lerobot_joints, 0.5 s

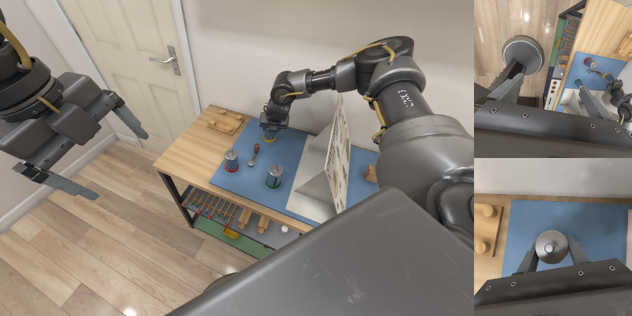R joints 96 47 -122 93 -57 -26 -12, 613 -453 72, 41 -28 -87, -56 -83 0, 51. L joints 152 17 -119 124 -34 38 -115, 373 59 396, 2 -20 -98, 61 -78 18, 110. Torso joints 738. Base. Camera 119 -34 629, 57 -28 -77, -45 -90 0
{"right_j1.pos": 96.1, "right_j2.pos": 46.7, "right_j3.pos": -122.1, "right_j4.pos": 92.5, "right_j5.pos": -56.6, "right_j6.pos": -26.2, "right_j7.pos": -11.7, "right_grip.pos": 47, "left_j1.pos": 152.0, "left_j2.pos": 16.6, "left_j3.pos": -118.9, "left_j4.pos": 124.0, "left_j5.pos": -34.3, "left_j6.pos": 38.4, "left_j7.pos": -114.6, "left_grip.pos": 100, "t1.pos": 738.0, "forward.pos": 0.0, "left.pos": 0.0, "turn_left.pos": 0.0}

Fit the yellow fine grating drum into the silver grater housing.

{"right_j1.pos": 98.4, "right_j2.pos": 47.1, "right_j3.pos": -121.2, "right_j4.pos": 93.8, "right_j5.pos": -59.1, "right_j6.pos": -24.8, "right_j7.pos": -11.1, "right_grip.pos": 38, "left_j1.pos": 145.8, "left_j2.pos": 20.4, "left_j3.pos": -119.5, "left_j4.pos": 123.9, "left_j5.pos": -30.5, "left_j6.pos": 30.9, "left_j7.pos": -118.0, "left_grip.pos": 77, "t1.pos": 738.0, "forward.pos": 0.0, "left.pos": 0.0, "turn_left.pos": 0.0}
